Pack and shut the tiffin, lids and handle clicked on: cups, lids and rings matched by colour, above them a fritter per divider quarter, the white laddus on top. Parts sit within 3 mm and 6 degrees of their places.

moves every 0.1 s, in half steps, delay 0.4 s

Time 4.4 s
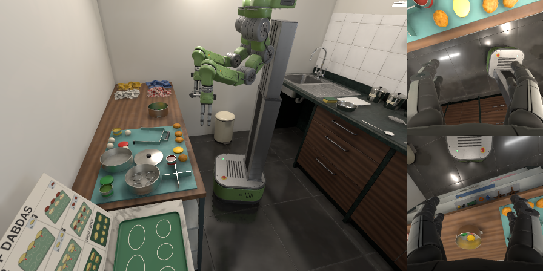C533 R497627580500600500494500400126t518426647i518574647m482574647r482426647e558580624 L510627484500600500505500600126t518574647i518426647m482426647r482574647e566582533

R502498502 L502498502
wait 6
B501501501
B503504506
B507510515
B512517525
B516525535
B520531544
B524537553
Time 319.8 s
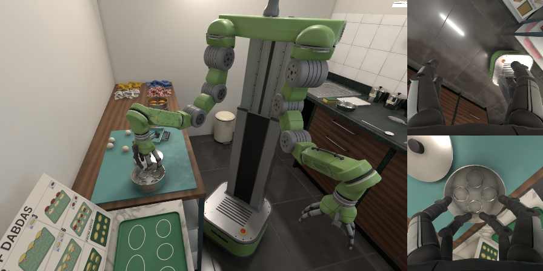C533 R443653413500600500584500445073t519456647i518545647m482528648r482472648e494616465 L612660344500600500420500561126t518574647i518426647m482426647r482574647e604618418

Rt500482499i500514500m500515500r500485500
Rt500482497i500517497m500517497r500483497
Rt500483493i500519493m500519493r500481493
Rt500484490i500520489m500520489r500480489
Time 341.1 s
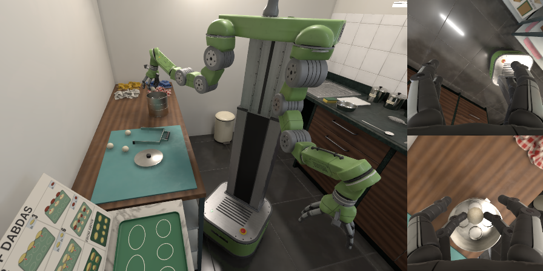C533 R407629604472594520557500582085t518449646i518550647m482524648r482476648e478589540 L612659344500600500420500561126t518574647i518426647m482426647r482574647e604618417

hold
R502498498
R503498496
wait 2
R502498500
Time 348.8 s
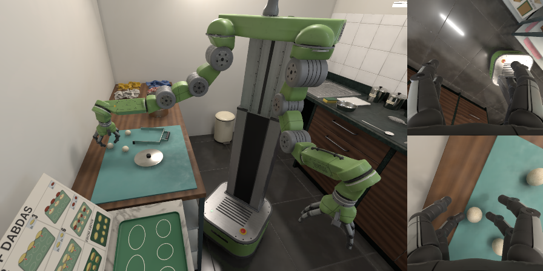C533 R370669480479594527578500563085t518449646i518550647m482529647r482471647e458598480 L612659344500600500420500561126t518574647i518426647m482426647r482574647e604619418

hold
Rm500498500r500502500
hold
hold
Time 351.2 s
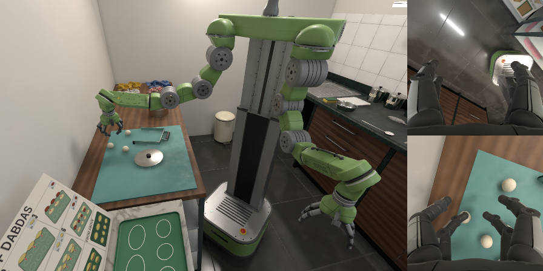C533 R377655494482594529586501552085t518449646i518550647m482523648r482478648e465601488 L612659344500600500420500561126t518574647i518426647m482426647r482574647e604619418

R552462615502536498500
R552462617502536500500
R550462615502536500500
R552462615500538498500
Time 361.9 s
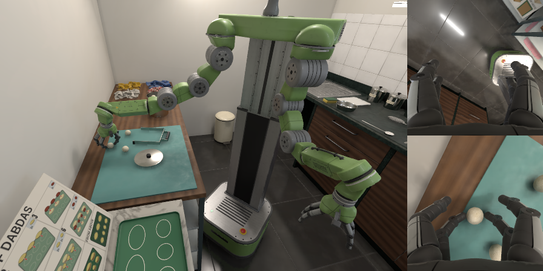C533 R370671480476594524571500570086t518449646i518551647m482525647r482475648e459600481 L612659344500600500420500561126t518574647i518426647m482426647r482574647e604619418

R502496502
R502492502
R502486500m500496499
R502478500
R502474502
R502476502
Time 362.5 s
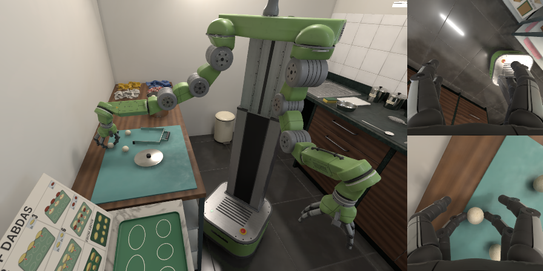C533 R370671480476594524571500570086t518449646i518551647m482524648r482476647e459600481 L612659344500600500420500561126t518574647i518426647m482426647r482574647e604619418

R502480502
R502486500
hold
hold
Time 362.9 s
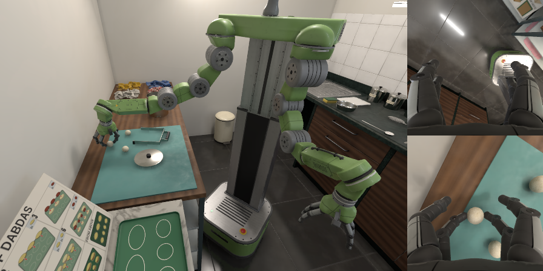C533 R370666480476594524571500570086t518449646i518551647m482524648r482476647e460600482 L612659344500600500420500561126t518574647i518426647m482426647r482574647e604619418

hold
R508478513500502500500
R516458528500506502500
R527452559500512502500
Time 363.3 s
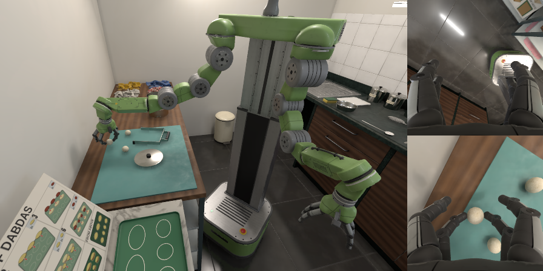C533 R370665480476594524571500570086t518449646i518551647m482524648r482476647e460600481 L612659344500600500420500561126t518574647i518426647m482426647r482574647e604619418

R539456588500520500500
R545458607500526498500
R550460615500530498500
R553462619502534498500
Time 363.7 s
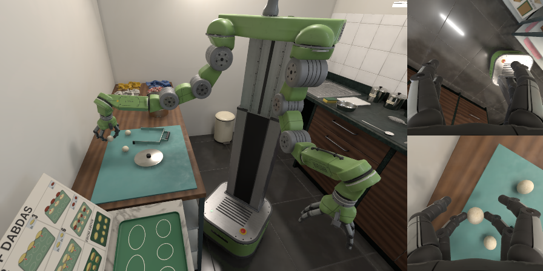C533 R372658486476594525574501567086t518449646i518551647m482524648r482476647e463602484 L612659344500600500420500561126t518574647i518426647m482426647r482574647e604619418

R553462621502538498500
R553462619502538500500
R553462619502540500500
R555462618500542498500
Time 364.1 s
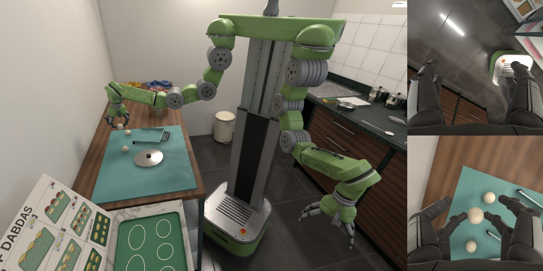C533 R384649512483594530588501548086t518449646i518551647m482524648r482476647e470604494 L612659344500600500420500561126t518574647i518426647m482426647r482574647e604619418

R555462620500542498500
R555462618502542498500
R555462618502544498500
R553460619502542500500
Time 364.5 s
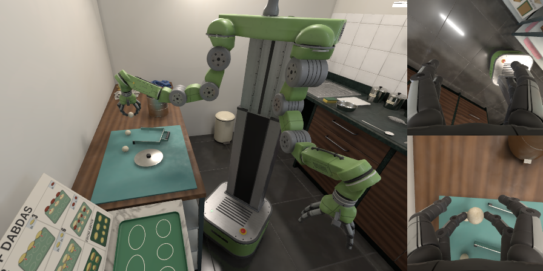C533 R394642534491594533597501524086t518449646i518551647m482524648r482476647e473603503 L612659344500600500420500561126t518574647i518426647m482426647r482574647e604619418

R555462618500540500500
R554460616500540500500
R554460616502540498500
R554460616502538498500e495452561 Le500502500
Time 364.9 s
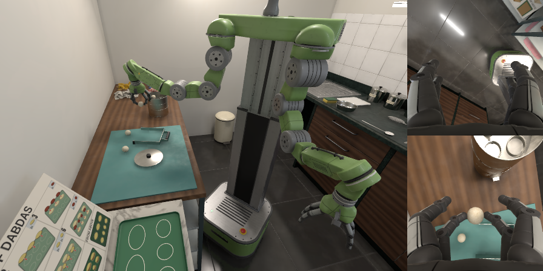C533 R405634559502594534600501494086t518449646i518551647m482524648r482476647e473598513 L612659344500600500420500561126t518574647i518426647m482426647r482574647e604619417

R552462615500534500500
R549470607500530500500
R546480599502526500500
R538502578502520500500
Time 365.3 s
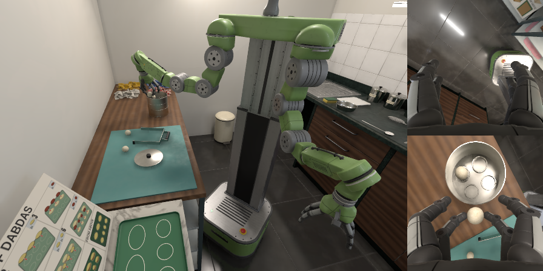C533 R416626583512594532594500466086t518449646i518551647m482524648r482476647e472590526 L612659344500600500420500561126t518574647i518426647m482426647r482574647e604619417

R527520553502514502500
R516528528502508502500
R510522513502504500500
R504516502500502500500
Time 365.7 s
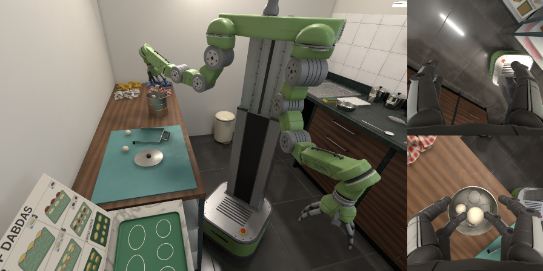C533 R426624605519594528585499447086t518449646i518551647m482524648r482476647e472583538 L612659345500600500420500561126t518574647i518426647m482426647r482574647e604619417

R502510500
R502506500502502502500
R502504500
R502502500500500500500
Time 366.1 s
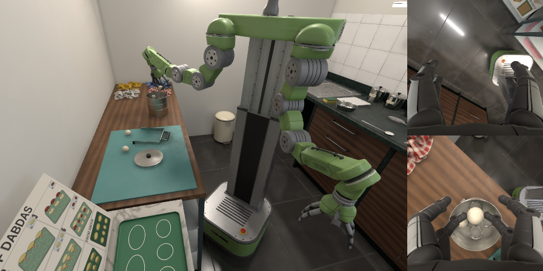C533 R427628608519594528583500444086t518449646i518551647m482524648r482476647e472585540 L612659344500600500420500561126t518574647i518426647m482426647r482574647e604619417

hold
hold
hold
hold
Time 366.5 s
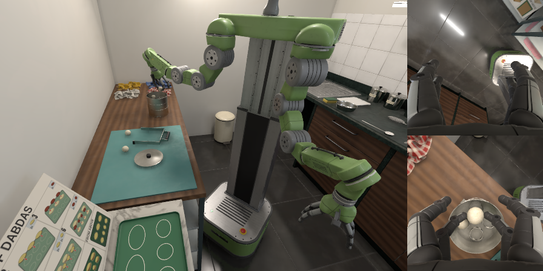C533 R427630608519594529583500444086t518449646i518551647m482524648r482476647e472586540 L612659344500600500420500561126t518574647i518426647m482426647r482574647e604619417

R502498498
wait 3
R502520498
R502542498
R502556498
R502554500
R502542498
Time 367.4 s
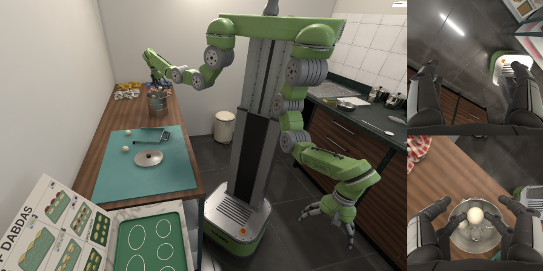C533 R427630608519594529583500444086t518449646i518551647m482524648r482476647e472587540 L612659344500600500420500561126t518574647i518426647m482426647r482574647e604619417

R502526498
R502514500
R504512500
hold
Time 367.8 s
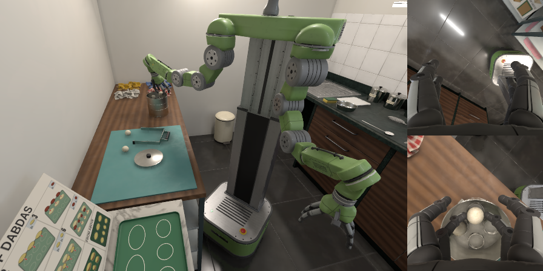C533 R427642607519594528583500444086t518449646i518551647m482524648r482476647e473592539 L612659344500600500421500561126t518574647i518426647m482426647r482574647e604619417

hold
hold
hold
hold
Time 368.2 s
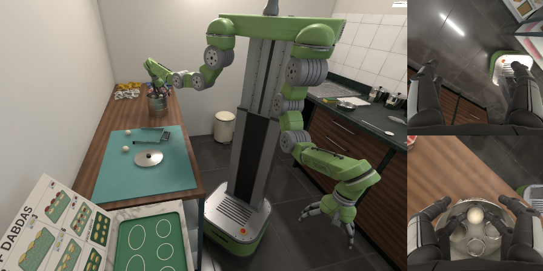C533 R427645607519594528583500444086t518449646i518551647m482524648r482476647e473593539 L612659344500600500420500561126t518574647i518426647m482426647r482574647e604619417

R502498500
hold
hold
R502496500
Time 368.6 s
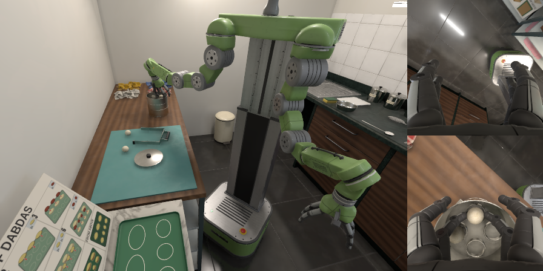C533 R427645608519594528583500444086t518449646i518551647m482524648r482476647e473593539 L612659344500600500420500561126t518574647i518426647m482426647r482574647e604619417

hold
R500496498
hold
hold
R502500500
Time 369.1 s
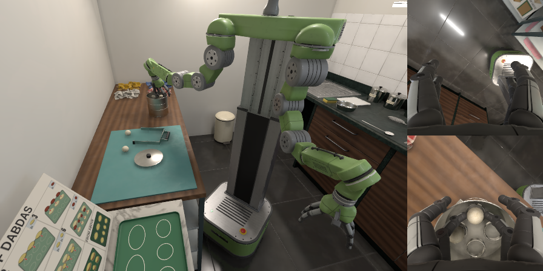C533 R427645608519594528583500444086t518449646i518551647m482524648r482476647e473593539 L612659344500600500420500561126t518574647i518426647m482426647r482574647e604619417

hold
R502500500
hold
hold
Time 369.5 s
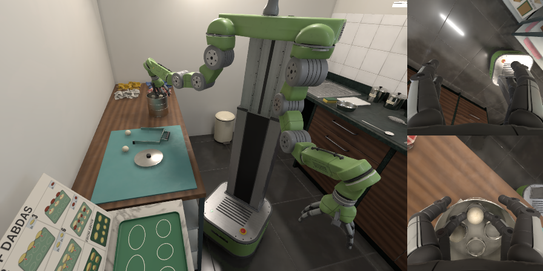C533 R427645607519594529583500444086t518449646i518551647m482524648r482476647e473593539 L612659344500600500420500561126t518574647i518426647m482426647r482574647e604619417

Rm500503500r500497500
hold
Rm500503500
Rm500503500r500497500
Rm500502499
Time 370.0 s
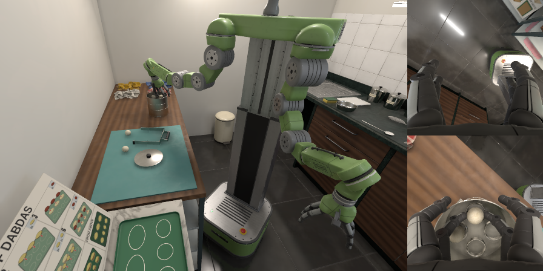C533 R427645607519594528583500444086t518449646i518551647m482525648r482475647e473593539 L612659344500600500420500561126t518574647i518426647m482426647r482574647e604619417

Rm500502499r500498499
hold
hold
Rr500499500
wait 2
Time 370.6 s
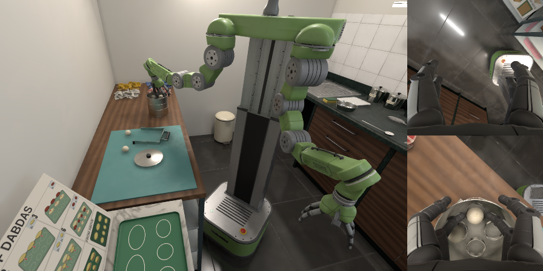C533 R427645607519594528583500444086t518449646i518551647m482529647r482471647e473593539 L612659344500600500421500561126t518574647i518426647m482426647r482574647e604619417

R502474500
R502446498
R499416492
R495406478500498500500
R479428446500496500500
R463466412500494498500
R455508391498492498500
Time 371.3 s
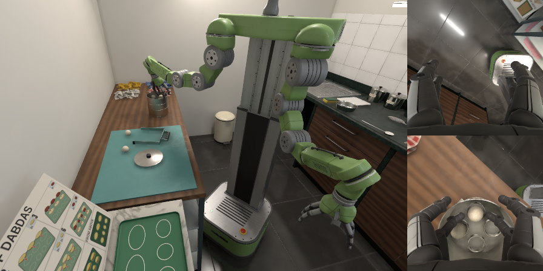C533 R427636607519594529583501444086t518449646i518551647m482529647r482471647e472589539 L612659344500600500420500561126t518574647i518426647m482426647r482574647e604619417

R452532385498492498500
R454544389500492500500
R455546391500492500500
R457546390498492500500
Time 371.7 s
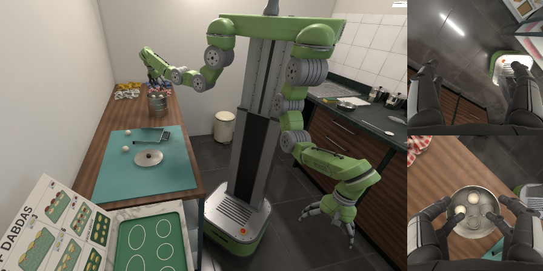C533 R420627591518594530585501447086t518449646i518551647m482529647r482471647e471588531 L612659344500600500420500561126t518574647i518426647m482426647r482574647e604619417

R457544390498490500500
R457546390498490500500
R455546391500492500500
R455544391500492500500
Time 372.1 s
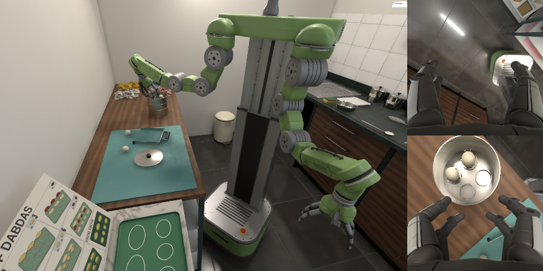C533 R411636570516594531588500452086t518449646i518551647m482529647r482471647e469594519 L612659344500600500420500561126t518574647i518426647m482426647r482574647e604619417

R455544391498492502500
R459540398498492502500
R465536410498494502500
R471530425498496502500
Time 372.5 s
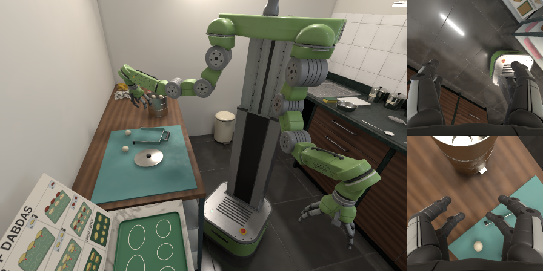C533 R401646547515594532591500458086t518449646i518551647m482529647r482471647e465598508 L612659344500600500420500561126t518574647i518426647m482426647r482574647e604619417

R477524442498496502500
R485514460
R491508475
R496504484500498500500
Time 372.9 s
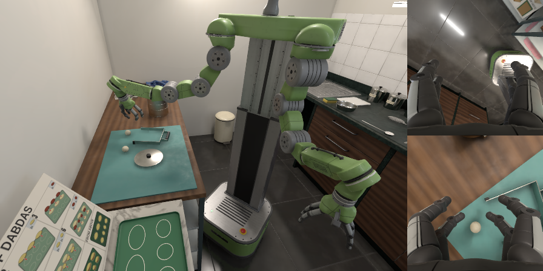C533 R391655524513594532593500462086t518449646i518551647m482529647r482471647e460599499 L612659344500600500420500561126t518574647i518426647m482426647r482574647e604619418

R499502490
R499500494
hold
hold
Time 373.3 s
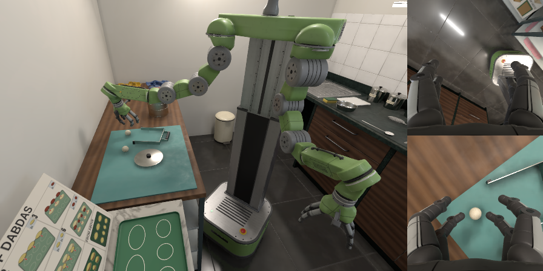C533 R388658518512594532593500464086t518449646i518551647m482529647r482471647e458598496 L612659344500600500420500561126t518574647i518426647m482426647r482574647e604619418

R502498500
hold
hold
R502516500
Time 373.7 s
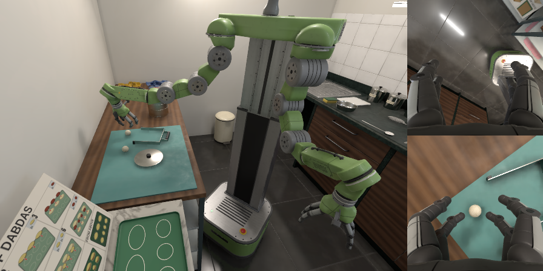C533 R388658517512594532593500464086t518449646i518551647m482529647r482471647e457598496 L612659344500600500420500561126t518574647i518426647m482426647r482574647e604619418

R502534500
R502542500
R500538500
R502532500
R502522500498500502500
R502514500
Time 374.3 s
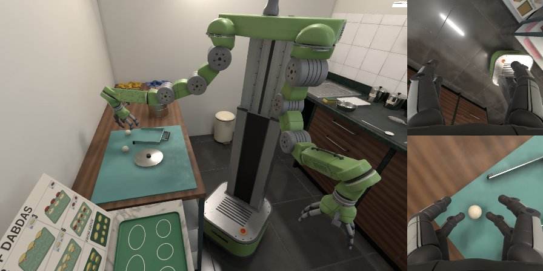C533 R388665516513594532593500464086t518449646i518551647m482529647r482471647e457599496 L612659344500600500420500561126t518574647i518426647m482426647r482574647e604619418

R502508500
hold
R502500500
hold
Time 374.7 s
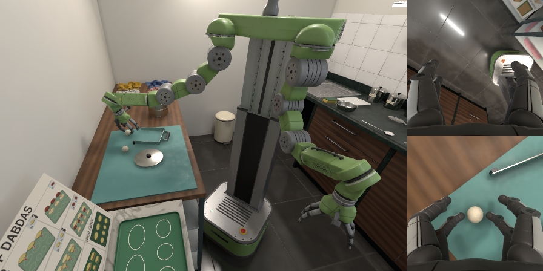C533 R388670516512594532593500464086t518449646i518551647m482529647r482471647e456600496 L612659344500600500420500561126t518574647i518426647m482426647r482574647e604619418

hold
Rm500497500r500502500
Rr500502501
hold
Rm500497500r500502500
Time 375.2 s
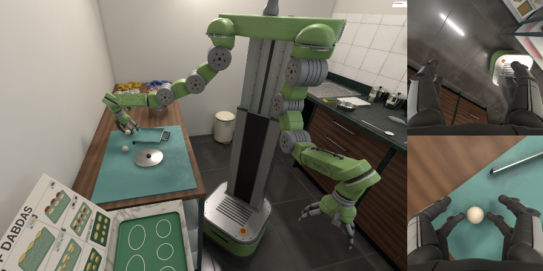C533 R388671516512594532593500464086t518449646i518551647m482527647r482472647e456600496 L612659344500600500420500561126t518574647i518426647m482426647r482574647e604619418

Rr500503500
Rm500497500r500504500
Rm500497500
Rr500504500
Rr500504499
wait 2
R507474505500506500500m500497500
R510446513500512500500
R522426534500526500500
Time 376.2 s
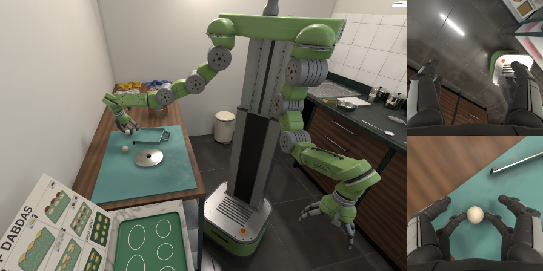C533 R388671516512594532593500464086t518449646i518551647m482525647r482476648e456600496 L612659344500600500420500561126t518574647i518426647m482426647r482574647e604619418

R537420556500540500500
R550424579500552500500
R560432594500560498500
R562442599500568498500
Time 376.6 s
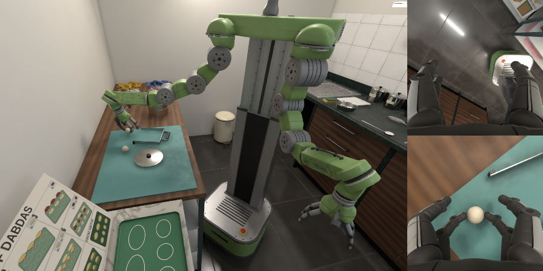C533 R389664518514594531591500458086t518449646i518551647m482525648r482476647e458599498 L612659344500600500420500561126t518574647i518426647m482426647r482574647e604619418

R560444597500570498500
R558444594502572498500
R557446592502572498500
R557446592500572498500
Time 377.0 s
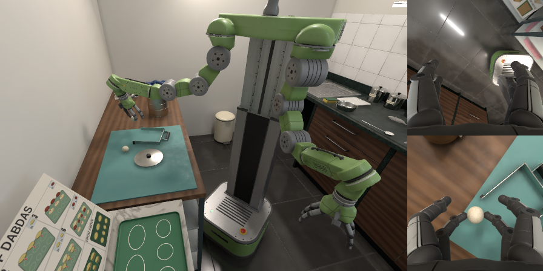C533 R399649534524594523568500427086t518449646i518551647m482525648r482476647e461595508 L612659344500600500420500561126t518574647i518426647m482426647r482574647e604619418

R557444592500570498500
R560444595500570498500
R558444596500568500500
R556450594500562500500
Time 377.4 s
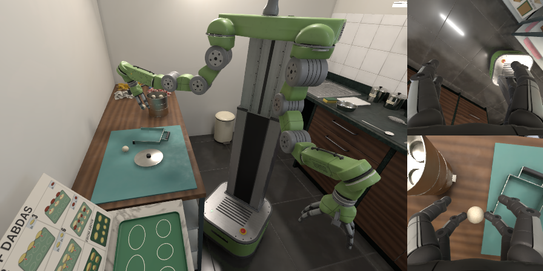C533 R411638553532594508523501403086t518449646i518551647m482525648r482476647e463585522 L612659344500600500420500561126t518574647i518426647m482426647r482574647e604619417

R553460588500552500500
R543486571500540498500
R533508552502528500500
R520522530502518500500
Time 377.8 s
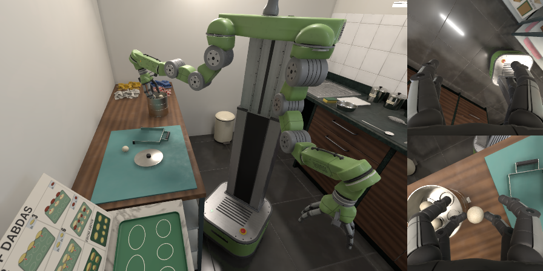C533 R423627573532594491473500404086t518449646i518551647m482525648r482476647e466570537 L612659344500600500420500561126t518574647i518426647m482426647r482574647e604619417

R510524513502512500500
R502518504
R502510500500502500500
R502506498500502500500
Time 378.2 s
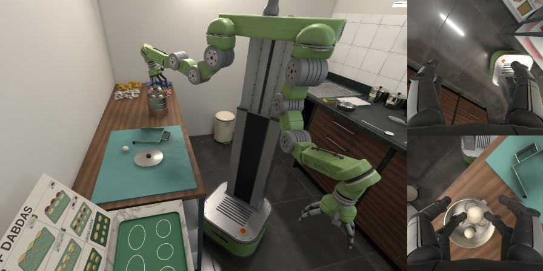C533 R431626587529594482447500415086t518449646i518551647m482525648r482476647e469570546 L612659345500600500420500561126t518574647i518426647m482426647r482574647e604619417

R502502500500502502500
R502500500
hold
hold
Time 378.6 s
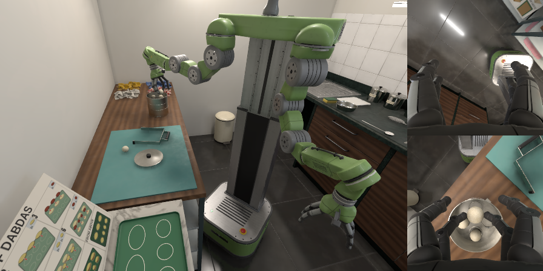C533 R431629588529594481444501417086t518449646i518551647m482525648r482476647e469572547 L612659344500600500420500561126t518574647i518426647m482426647r482574647e604619417

R500520502
R498544502500502500500e495526505
R500556502e497528504
R500552502e498526502
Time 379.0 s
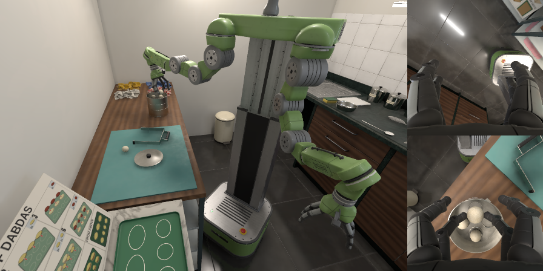C533 R431629588528594481444500417086t518449646i518551647m482525648r482476647e469573547 L612659344500600500420500561126t518574647i518426647m482426647r482574647e604619417

R502540500 Le500494502
R502526500
R502516500
R502512500
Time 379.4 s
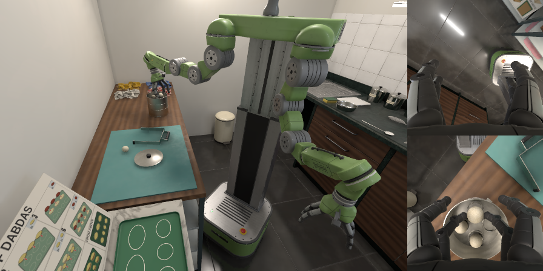C533 R431640588528594480443500418086t518449646i518551647m482525648r482476647e469578547 L612659344500600500420500561126t518574647i518426647m482426647r482574647e604619417

R502506500
hold
hold
hold
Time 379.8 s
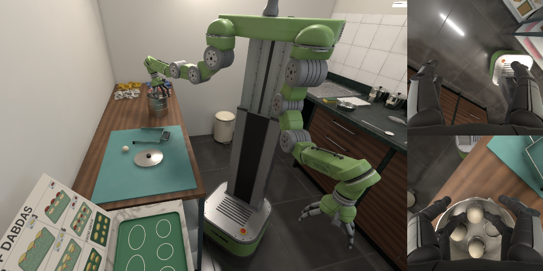C533 R431645588528594480443500418086t518449646i518551647m482525648r482476647e469581547 L612659344500600500420500561126t518574647i518426647m482426647r482574647e604618417

Rm500503500r500497500
hold
hold
Rm500503500r500497500
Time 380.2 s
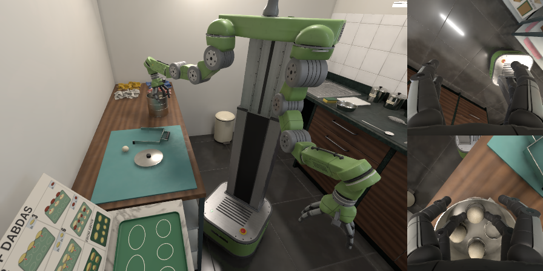C533 R430645588528594481443500418086t518449646i518551647m482525648r482476647e469582547 L612659344500600500420500561126t518574647i518426647m482426647r482574647e604618417

Rm500502499
Rm500502499
Rm500502499r500499499
hold
hold
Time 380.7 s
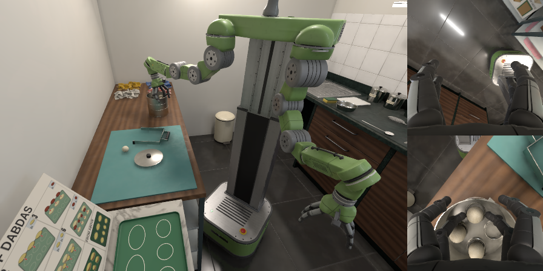C533 R430645588528594481443500418086t518449646i518551647m482530647r482471647e469582547 L612659344500600500420500561126t518574647i518426647m482426647r482574647e604618417

hold
R502476500
R502450496
R494426487500502500500
R486420467
R468446435500502500500
R452486405500504500500
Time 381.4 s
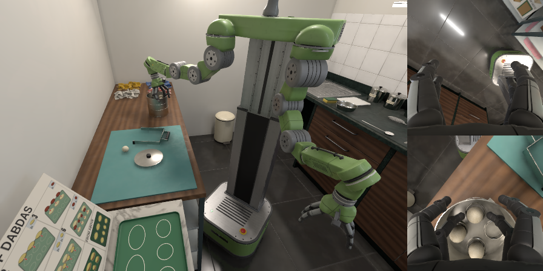C533 R430640588528594481443500418086t518449646i518551647m482531647r482471646e469579547 L612659344500600500420500561126t518574647i518426647m482426647r482574647e604618417

R445514392
R442526390498504498500
R446530390498506498500
R452530389498506500500
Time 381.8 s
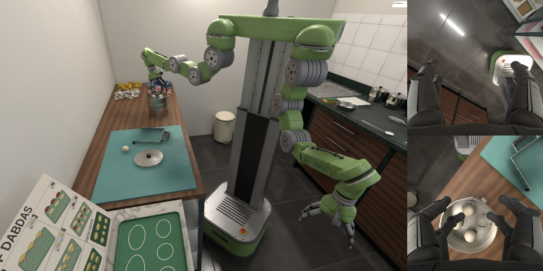C533 R425630579527594481441500419086t518449646i518551647m482531647r482471646e467573540 L612659344500600500420500561126t518574647i518426647m482426647r482574647e604618418

R458528388500506502500
R464528385500506502500e491526445
R470530383498506500500
R476530382498506500500
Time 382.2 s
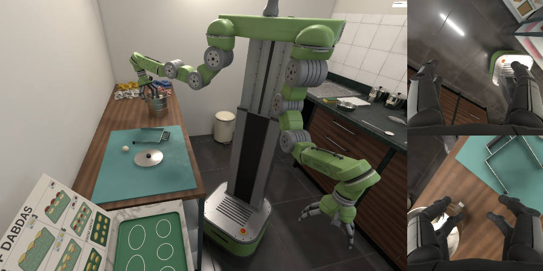C533 R412636552528594479438501421086t518449646i518551647m482531647r482471646e462579528 L612659344500600500421500561126t518574647i518426647m482426647r482574647e604618418

R480532382498506500500
R482528383498506502500
R486528383498506502500
R490530380
